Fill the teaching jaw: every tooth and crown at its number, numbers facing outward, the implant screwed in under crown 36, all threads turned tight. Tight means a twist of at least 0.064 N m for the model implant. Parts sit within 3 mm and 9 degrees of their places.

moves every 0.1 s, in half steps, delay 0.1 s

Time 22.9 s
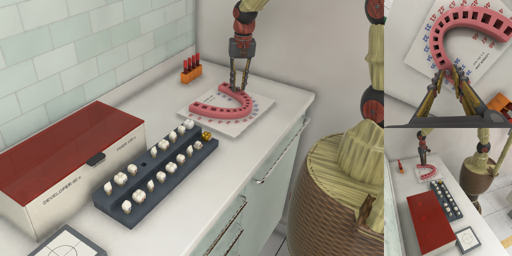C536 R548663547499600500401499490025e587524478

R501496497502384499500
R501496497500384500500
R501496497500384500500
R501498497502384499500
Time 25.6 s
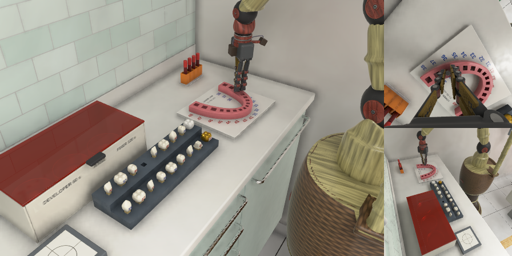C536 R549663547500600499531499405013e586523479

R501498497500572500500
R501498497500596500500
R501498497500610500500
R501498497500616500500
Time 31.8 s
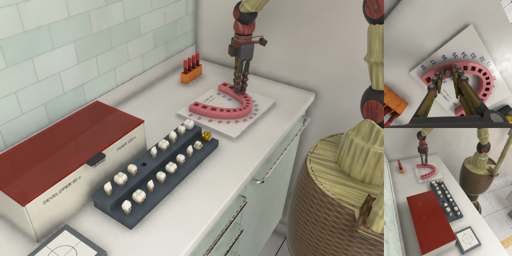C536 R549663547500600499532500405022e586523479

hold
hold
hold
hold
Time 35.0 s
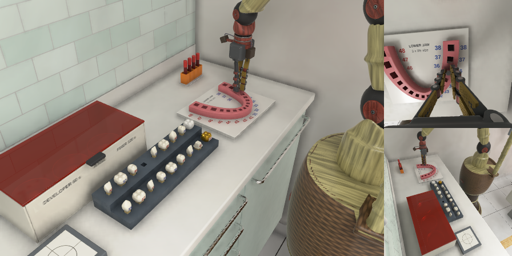C536 R548664547500600500563500577013e586524479

R503496501500500500512
Re493496509
hold
hold
hold
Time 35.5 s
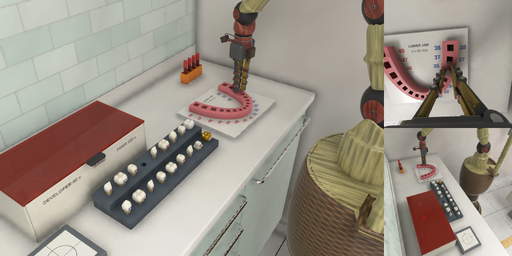C536 R549664547500600500564501577022e586523479

hold
hold
R500496496
hold
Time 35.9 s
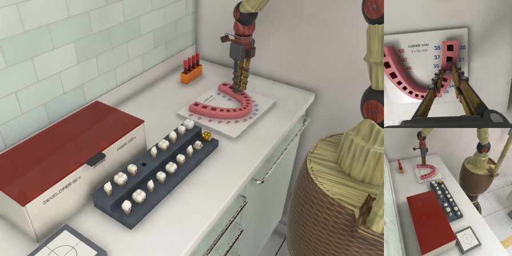C536 R549664547500600500564501577025e586523479

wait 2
R501474497502498499500
R498452492502496499510
R486430473500488500500
R476430444500478500500
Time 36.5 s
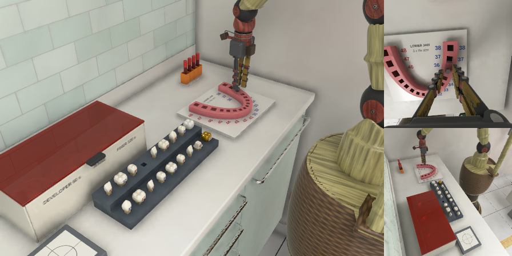C536 R548659547500600500563500578025e587521477

R457444416500468500500
R444466394500464500500
R437486382497458499500
R437494382498454501500
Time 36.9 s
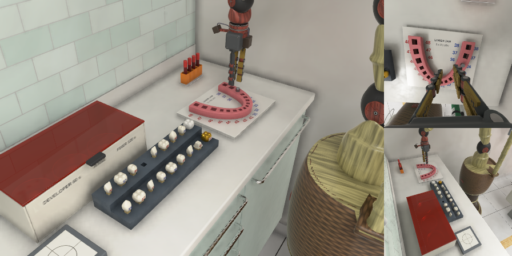C536 R540649532500600501546499589033e588514464

R439498381498452501500
R439498378498452501500
R438498379498448501500
R439498381498446501500
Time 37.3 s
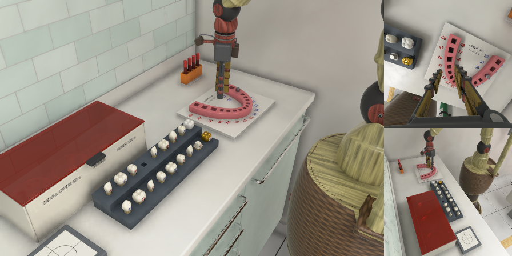C536 R527648508500600501515499599035e585511452

R439498381497446499500
R439498381497448499500
R439498381498448501500
R439500381497448502500
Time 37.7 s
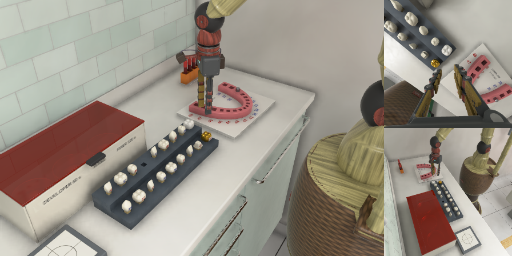C536 R514648484501600501477499597035e581509443

R439498381497448502500
R440498382496450500500
R440498382498454501500
R440498382498456501500
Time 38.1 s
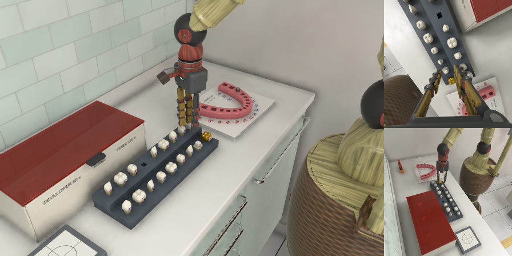C536 R501648460500600501444499583035e576510434

R442498386497460502500
R445500395496466500500
R454502411497474502500
R463504429498482501500
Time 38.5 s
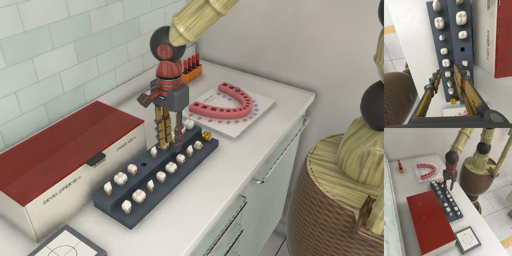C536 R488648437500600501423500564035e569512427

R478512459498490501500
R493520483
R502516499
hold
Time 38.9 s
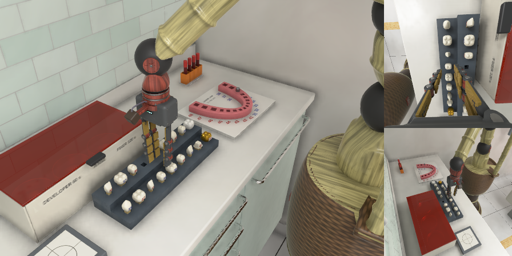C536 R483651427501600501418500557035e564515423

R503498501
hold
hold
hold
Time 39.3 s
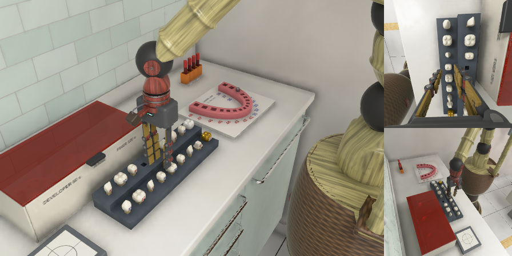C536 R483652427500600500418500557035e564515423

R504496502
R505496504
hold
hold
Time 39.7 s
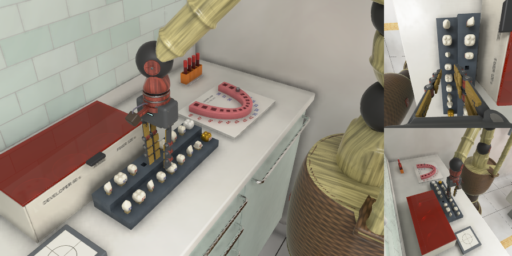C536 R483652428500600500418500557035e564515423

hold
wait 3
R503514501
R501532502
R501548502
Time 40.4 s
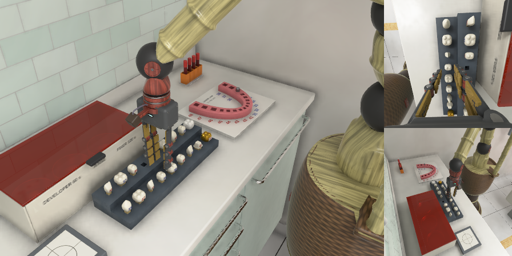C536 R483654428500600500418500557035e563515423

R501552502
R503546501
R504532500
R504512500
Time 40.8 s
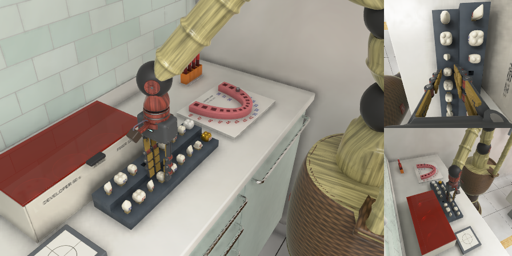C536 R482665428500600500418500557035e557520424

R505504501
hold
R503496501498500501465
hold
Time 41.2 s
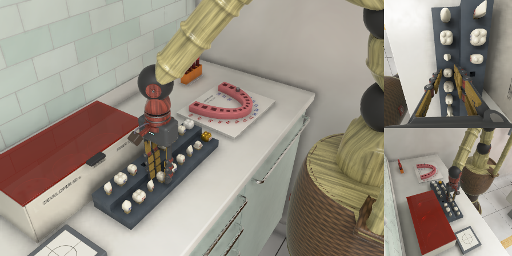C536 R483666428500600500418500557035e556521424

R503496501
hold
hold
hold
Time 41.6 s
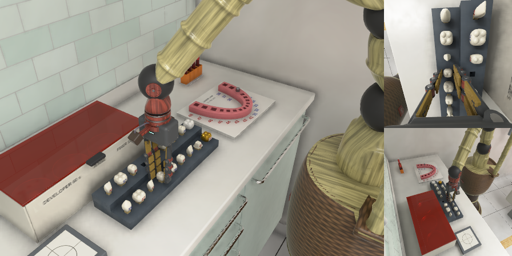C536 R483666428500600500418500558029e557521424

hold
hold
hold
hold
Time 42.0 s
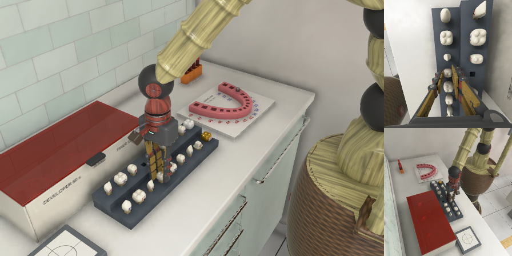C536 R483666428500600500418500557023e557521424

hold
hold
R503474501
R504448502
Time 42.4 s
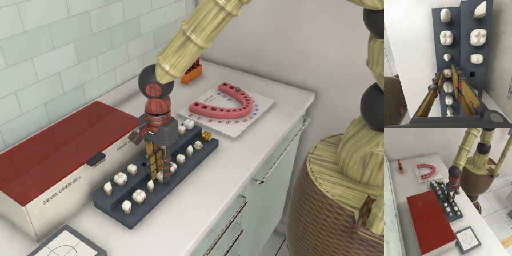C536 R483666428500600500418500557023e557521424

R508418509501496502500
R519408524500490500500
R536416558500484500500
R556440590501478497500
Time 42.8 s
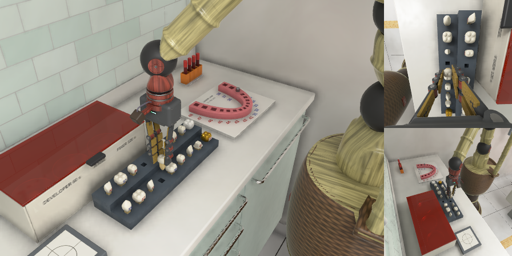C536 R485650431499600500416499554023e565515424

R568468611501474497500
R572486618502470499500
R573498620502468499500e528488539
R575498618503466498500
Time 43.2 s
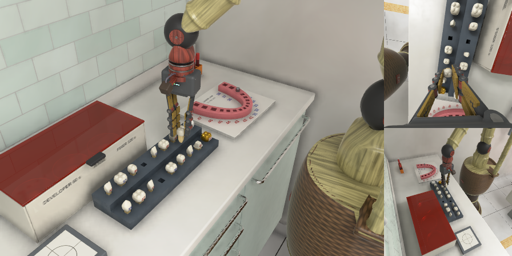C536 R498645453499600499407499537023e577509431

R575500618503466498500
R575500618503466498500
R576500620502464499500
R574498621502464499500
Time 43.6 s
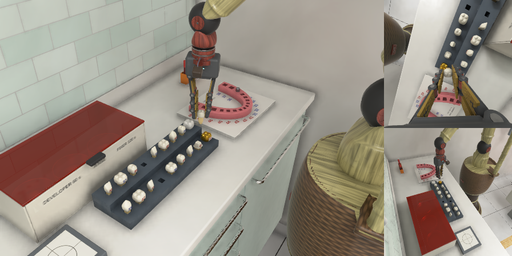C536 R513645477499600499401499514023e583507438

R574498621503464498500
R573498620504464500500
R573498620504464500500
R575498618503466498500
